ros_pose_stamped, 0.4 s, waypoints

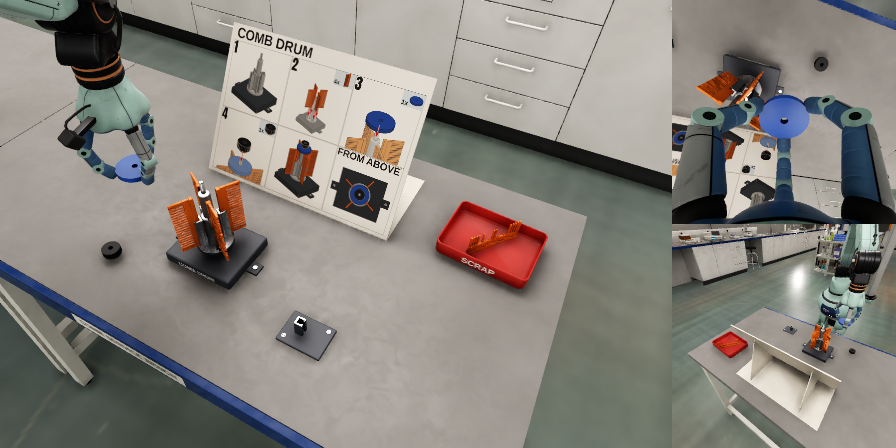R 441 248 209, 0 0 -100, 12 99 0, 51, tips 0 -33 146, 29 17 146, -29 17 146. Base. Camera 163 -342 704, 55 41 -73, 60 -80 1
pose: {position: {x: 0.4409, y: 0.2483, z: 0.2093}, orientation: {x: -0.058, y: -0.998, z: -0.001, w: 0.001}}
gripper: {position: 0.0513}
thumb: {thumb_x: 0.0000, thumb_y: -0.0333, thumb_z: 0.1462}
index: {index_x: 0.0293, index_y: 0.0169, index_z: 0.1464}
middle: {middle_x: -0.0294, middle_y: 0.0167, middle_z: 0.1462}
base: {forward: 0.0000, left: 0.0000, turn_left: 0.000}

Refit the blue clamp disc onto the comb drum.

pose: {position: {x: 0.4946, y: 0.1810, z: 0.2048}, orientation: {x: -0.058, y: -0.998, z: 0.002, w: -0.001}}
gripper: {position: 0.0364}
thumb: {thumb_x: 0.0000, thumb_y: -0.0233, thumb_z: 0.1432}
index: {index_x: 0.0167, index_y: 0.0099, index_z: 0.1424}
middle: {middle_x: -0.0173, middle_y: 0.0095, middle_z: 0.1421}
base: {forward: -0.0001, left: 0.0000, turn_left: 0.000}
